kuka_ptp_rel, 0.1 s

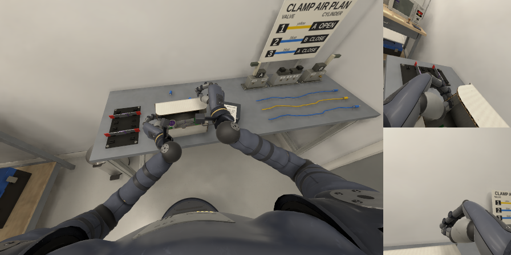R joints 26 36 -48 132 -32 -62 97, 538 -90 1097, 78 42 -46, 61 -37 70, 0, tips 14 43 124, 24 50 125, 6 51 125, -10 40 61, -21 39 55. L joints 13 12 -51 117 -54 -92 143, 522 101 982, 92 -19 -33, -20 -98 0, 0, tips 17 -42 122, 23 -55 124, 9 -55 124, -10 -43 56, -22 -41 51. Torso joints 733. Camera 122 -9 1435, 58 -7 -81, -12 -99 0

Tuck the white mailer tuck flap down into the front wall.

R: PTP_REL {A1 1.01, A2 -0.38, A3 -2.68, A4 0.21, A5 -0.05, A6 1.24, A7 -3.08}
R: SET_ring({ring_x 0.1, ring_y 0.9, ring_z 0.1})
L: PTP_REL {A1 -0.03, A2 0.03, A3 0.01, A4 -0.06, A5 0.02, A6 0.06, A7 0.08}
L: SET_index({index_x 0.2, index_y -1.2, index_z 1.4})
